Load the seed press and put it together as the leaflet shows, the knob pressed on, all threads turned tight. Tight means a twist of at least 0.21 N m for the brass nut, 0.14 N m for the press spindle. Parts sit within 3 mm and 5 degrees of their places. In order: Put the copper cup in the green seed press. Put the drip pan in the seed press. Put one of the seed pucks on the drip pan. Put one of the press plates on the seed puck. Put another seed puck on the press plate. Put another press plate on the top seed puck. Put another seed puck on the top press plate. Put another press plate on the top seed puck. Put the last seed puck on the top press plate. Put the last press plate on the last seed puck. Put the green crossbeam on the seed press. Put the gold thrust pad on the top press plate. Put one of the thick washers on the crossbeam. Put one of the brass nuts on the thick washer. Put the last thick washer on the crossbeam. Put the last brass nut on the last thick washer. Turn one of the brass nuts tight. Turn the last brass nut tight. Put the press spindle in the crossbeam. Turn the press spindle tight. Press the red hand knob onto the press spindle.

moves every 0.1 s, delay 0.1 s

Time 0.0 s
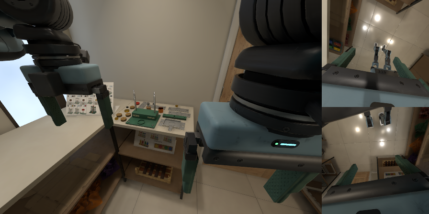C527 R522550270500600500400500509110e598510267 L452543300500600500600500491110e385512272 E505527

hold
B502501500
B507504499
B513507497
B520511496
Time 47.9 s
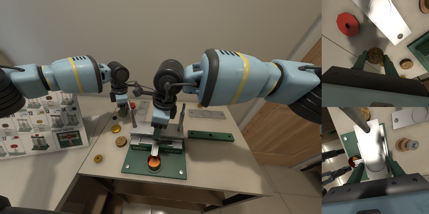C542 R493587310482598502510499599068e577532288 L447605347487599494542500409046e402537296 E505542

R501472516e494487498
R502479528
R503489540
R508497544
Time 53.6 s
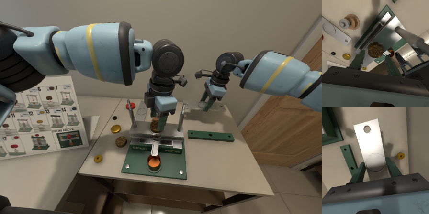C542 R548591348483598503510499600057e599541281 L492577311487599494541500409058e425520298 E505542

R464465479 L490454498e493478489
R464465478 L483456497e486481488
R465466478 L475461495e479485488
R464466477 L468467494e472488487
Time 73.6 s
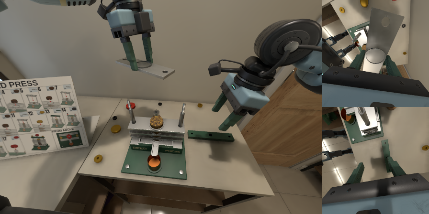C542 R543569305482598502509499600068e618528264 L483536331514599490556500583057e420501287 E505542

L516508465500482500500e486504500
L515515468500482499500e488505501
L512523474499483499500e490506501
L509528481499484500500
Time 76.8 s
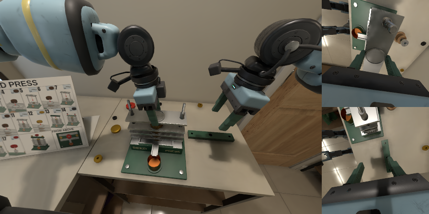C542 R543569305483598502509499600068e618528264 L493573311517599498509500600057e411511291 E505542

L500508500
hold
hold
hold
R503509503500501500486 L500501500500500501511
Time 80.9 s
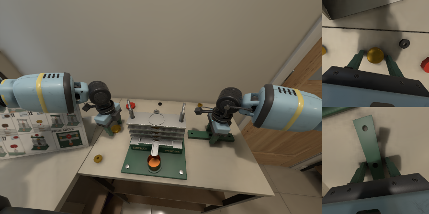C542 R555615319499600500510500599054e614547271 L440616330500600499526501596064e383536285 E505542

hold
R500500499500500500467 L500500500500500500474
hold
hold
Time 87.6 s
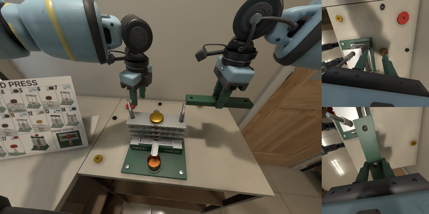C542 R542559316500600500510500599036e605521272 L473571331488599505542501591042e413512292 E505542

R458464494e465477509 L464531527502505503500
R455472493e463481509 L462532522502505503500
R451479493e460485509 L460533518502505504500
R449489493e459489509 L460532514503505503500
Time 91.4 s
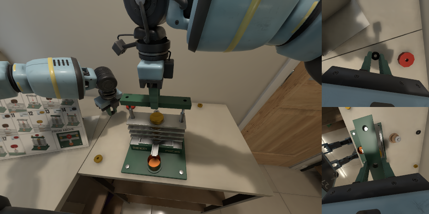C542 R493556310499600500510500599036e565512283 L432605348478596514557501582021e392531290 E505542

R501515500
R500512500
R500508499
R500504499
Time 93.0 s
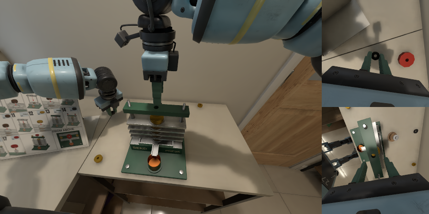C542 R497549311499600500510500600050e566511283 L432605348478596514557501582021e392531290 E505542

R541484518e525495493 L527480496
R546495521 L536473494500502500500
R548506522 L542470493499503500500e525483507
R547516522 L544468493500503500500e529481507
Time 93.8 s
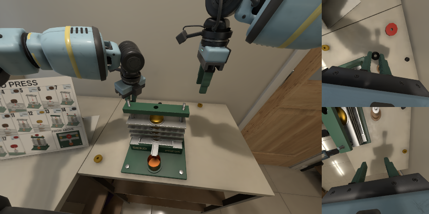C542 R533555328499600500510500600050e589516279 L464582343479596516562501578021e410519294 E505542

R533533515 L541470481500503500500e528484499
R525526512 L540471478e527484497
R515517507 L538472475500502500500e527483495
R506507503 L536472472500503500500e525482493
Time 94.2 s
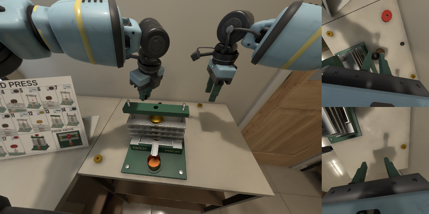C542 R546568334499600500510500599050e598524278 L482569334479596517565500576021e422512294 E505542

L535472470e525483492
R500499500 L535473470500502500500e526484491
L536474470499502500500e528485490
R500500500 L536474469500503500500
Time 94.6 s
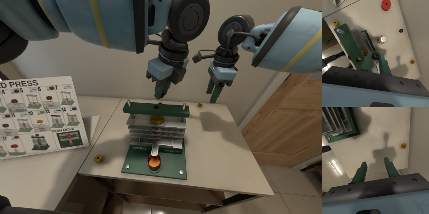C542 R547569335500600500510500599050e599525278 L498557322480596518568500573021e434504291 E505542

L534479471500503500500
L529487474
L521498482500502499500
L512509491
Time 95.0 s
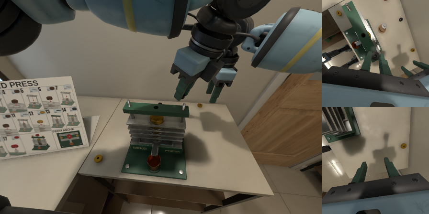C542 R547569335500600500510500599050e599525278 L512549310480596519570500571021e446500286 E505542

L504512497
L500507499
hold
L500500500
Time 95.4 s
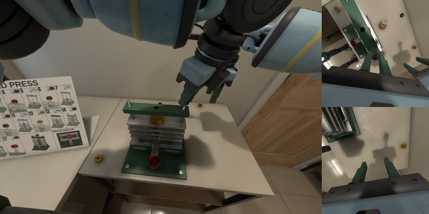C542 R547569335500600500510500599050e599525278 L514553308481596519571500570021e448501286 E505542

hold
L500501501
L500503502500500501500
L500504502
L500503501
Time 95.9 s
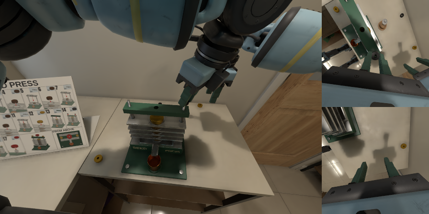C542 R547569335500600501510500599050e599525278 L514553309481596519571500570021e449501287 E505542

L500502500
L501502500
L501502500
L500502501
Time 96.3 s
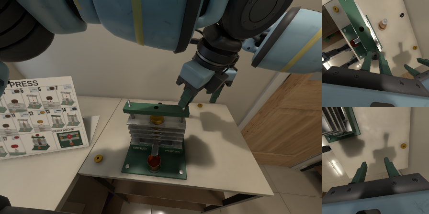C542 R547569335500600501510500599050e599525278 L514555309481596519571500570021e449502287 E505542

L500502501
L500502500
L500502499
hold
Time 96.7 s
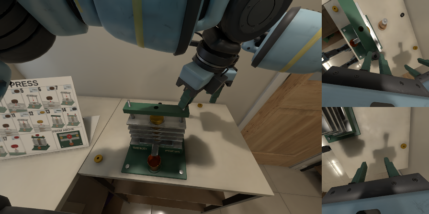C542 R547569335500600501510500599050e599525278 L514555309481596519571500570021e449502287 E505542

hold
hold
L500504500
L500508500e501501500
L500510500e501501500
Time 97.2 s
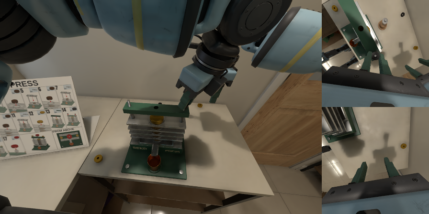C542 R547569335500600501510500599050e599525278 L514557309481596519571500570021e449502288 E505542

L500509500
hold
hold
L500501500
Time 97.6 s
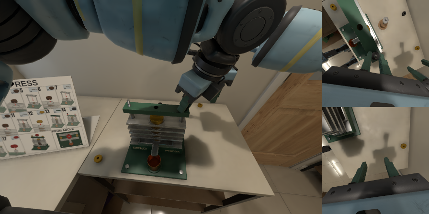C542 R547569335499600501510500599050e599525278 L514559309481596519571500570021e449503288 E505542

hold
R500501501500500500495 L500501500500500500517
R502506507500499499500
R504512513500497499500
R504513513500491499500
R504511511500485499500 L500498501500501500500
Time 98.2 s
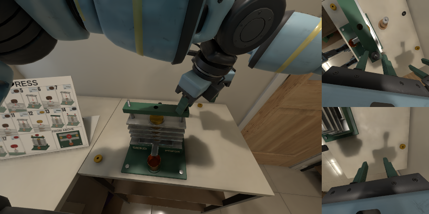C542 R548571338500600501508499600045e597526279 L514560309480596519571500570038e449503288 E505542

R503509510500482499500 L500487502500504501500
R503510511500482498500 L499475504500508501500
R504511512500482498500 L496470512501512500500
R504512513500482498500 L493471523501514500500
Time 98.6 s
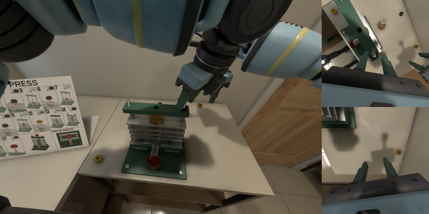C542 R549576343502600501483500599045e595530281 L514554310481596521575501566038e449501287 E505542

R504513514501482499500 L491477533501516501500
R505515515501482499500 L489483540501518501500e492502503
R505515515501482499500 L487489546501518501500e491505505
R504515515501482498500 L486494549502518501500e492510508
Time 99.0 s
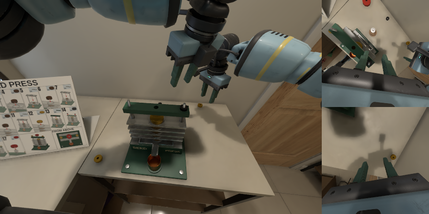C542 R551582349504600502457500590045e592533284 L510544323486596526589501546038e445501287 E505542

R504515516501482498500 L487505548502518500500e492513510
R505516517501482499500 L488515544502519500500
R505515517501482499500 L489524539502519501500
R505514516501482499500 L491533534502518500500
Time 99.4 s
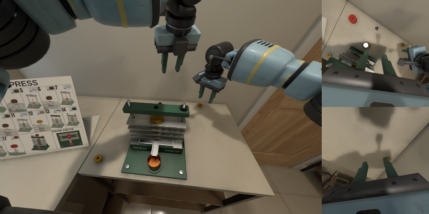C542 R553589356505600505434500575045e588537286 L504545343493595530598501520038e441507292 E505542

R504515515502481499500 L493540530502518500500
R504514515502481499500 L493544526502518500500
R504513514501482499500 L494546524501517500500e488525510
R503512513501482499500 L494547525501516500500
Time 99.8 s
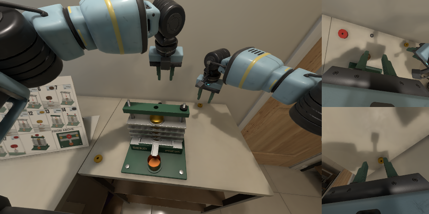C542 R555595363505600509416500554045e585541288 L500562357502594533600501492038e435518298 E505542

R503512512502482499500 L494547525502517499500
R503512511502482500500 L494547524502517499500
R502510511502483500500 L493545524501517499500
R502511511501485500500 L494544522501517500500e501528505
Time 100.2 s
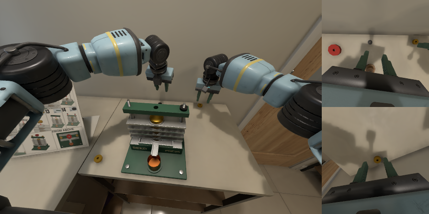C542 R557600368503599512404500529045e582545289 L498583368511594533594501467038e432532302 E505542

R503515511501489500500 L495540520502517499500
R503516511501492500500 L497535517502516499500
R502510507 L496529513501510500500
R500503503 L497523509
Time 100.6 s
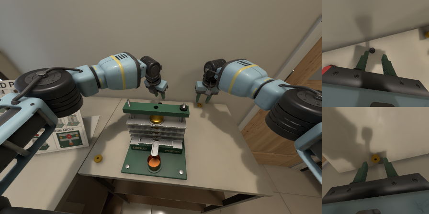C542 R558606373501599514401499511045e576549290 L495601377520593531583500445038e433544303 E505542

L499513505
hold
L500500500
hold
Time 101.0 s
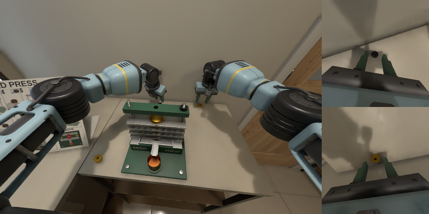C542 R558607374501599514401500510045e575550291 L495607379521593530581501442038e435549304 E505542

R500502500 L500501500
R500509500 L500509500
R500516501 L500518500
R500518501 L500520500
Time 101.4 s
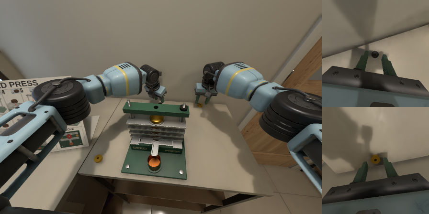C542 R558610374501599514401500510045e575551291 L494610379521593530581501442038e435549304 E505542

R500515501 L500516500500500499500
R500509500 L500509500
hold
hold
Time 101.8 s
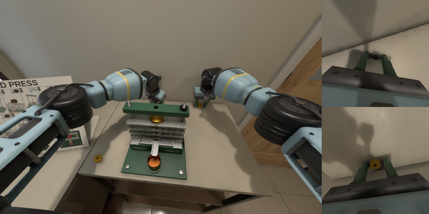C542 R558615374501599514401500510045e573554291 L494616379521593530581500442038e435553303 E505542

R501499500500499500474 L501500500500500500474
hold
R500500500 L500500500
hold
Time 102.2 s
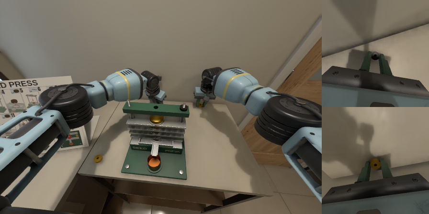C542 R558615374501599514400500509029e573554291 L495616379521593530581500442023e435554303 E505542

R500498500 L500498500
R500489500 L500489500
R500480500 L500480500e499486501
R500476500 L499476500
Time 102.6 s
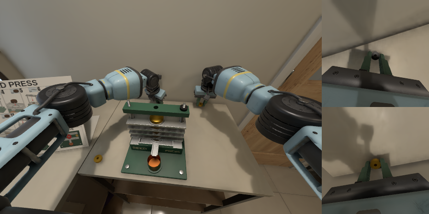C542 R558612374501599514400500510029e573553291 L495612379522593530581500442023e435553303 E505542

R500478500 L500478499
R500486500 L500487500
hold
L500500500
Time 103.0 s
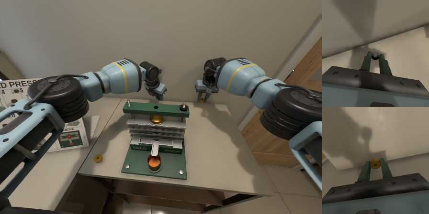C542 R558604374501599514400500509029e574549291 L495605379521593530581500442023e434547304 E505542

hold
L499498499
L496491492
L494482483500501500500
L490472473500503500500
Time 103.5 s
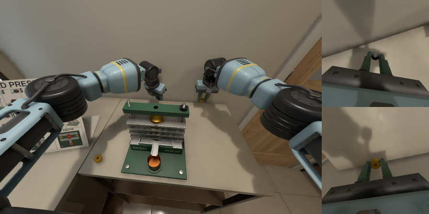C542 R558604374501599514400500509029e574548291 L494604378521593530581500442023e432546303 E505542

L488466465500506500500e463474494
L487463462500506500500
L487463462499505500500
L487462462499505500500
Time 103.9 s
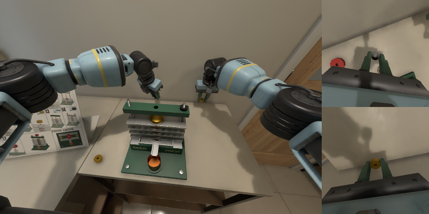C542 R558604374501599514400500509029e574548291 L489590364523593530578501437023e416536301 E505542

L487462462499505500500
L487462462499505500500e474479485
L487463462499506500500e476479484
L487462462500506500500e477481483
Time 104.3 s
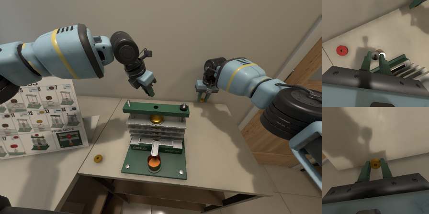C542 R558604374501599514400500509029e574549291 L484574347526593528573500431023e403528295 E505542

L486463462499505500500e479484483
R500499500 L487462463499505500500e481484483
L487463462499505500500e482486483
L487466462500506500500e482487482
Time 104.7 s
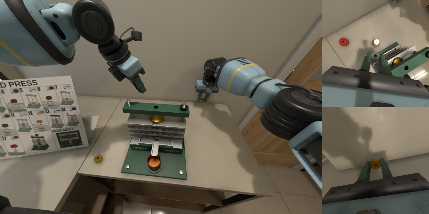C542 R558604374501599514400500509029e574548291 L478557331528593526567500426023e393520287 E505542

L487472463500506500500
L490485470499506500500
L493500479499505500500
L497514489499504500500
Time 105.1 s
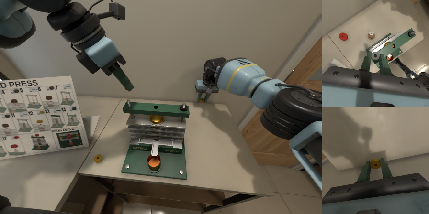C542 R558604374501599514400500509029e574548291 L473546316530592524561500420023e386516280 E505542

L499521495500503500500
L500515499
L500505500
hold
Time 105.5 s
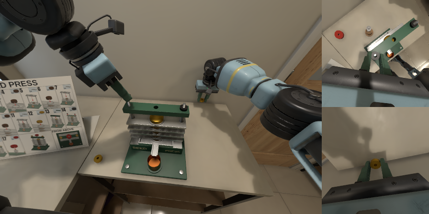C542 R558604374501599514400500509029e574548291 L472552312531592522557500418023e383520280 E505542

hold
L500502500
L500503500
L500503500
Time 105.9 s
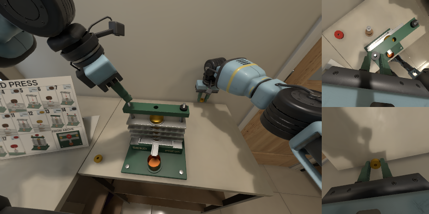C542 R558604374501599514400500509029e574548291 L472553312531592522557500418023e383520280 E505542

L500503500
L500503500
L501502500
L501502500
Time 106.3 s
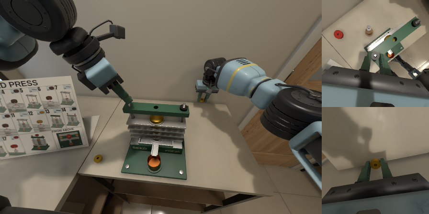C542 R558604374501599514400500509029e574548291 L472554313531592522557500418023e383521280 E505542

L500502501
L500502501
L500502500
hold
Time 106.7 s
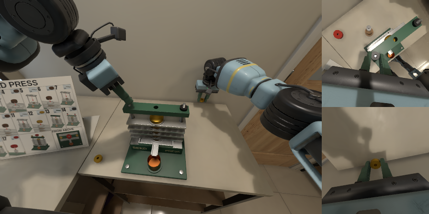C542 R558604374501599514400500509029e574548291 L472555313531593522557500418023e383521280 E505542

hold
hold
L500504500
L500509500e499500499
L500510500
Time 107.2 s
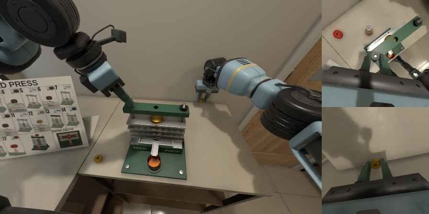C542 R558604374501599514400500509029e574548291 L472557313531593522557500418023e383521280 E505542

L499508499
L500506499
L500502500
hold
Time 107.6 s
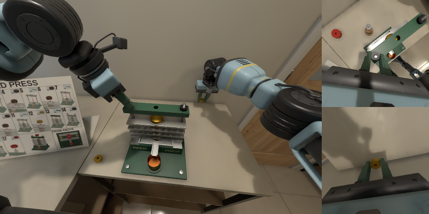C542 R558604374501599514400500509029e574549291 L472559313531592522557500418022e382522280 E505542

hold
R494492492 L500501500500500500515
R488483483
R484474474501501500500
R479470467 L500499500
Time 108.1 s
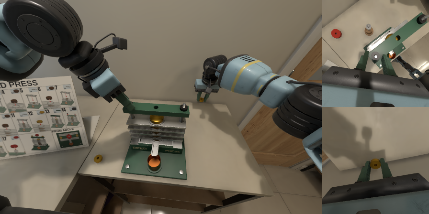C542 R555600369501599514400500510029e580546289 L472560312531592522557500418037e382522280 E505542

R476467464e522476490 L498493499499499501500
R476467464 L494488498498497503509
R476467464 L485494493497494504500
R476467464 L476506488497492504500
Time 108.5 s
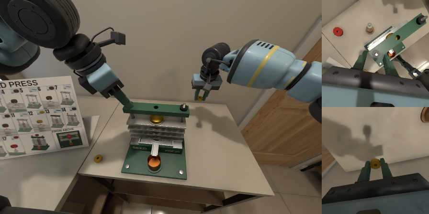C542 R545585353501599515401500510029e591536285 L470557312528594521560500420046e383521280 E505542

R475467464 L467518484496490505500
R475466464 L462526481494489506500
R475466464500500500500 L461530480494490506500e476514480
R476467464 L462532480495490506500e476515478
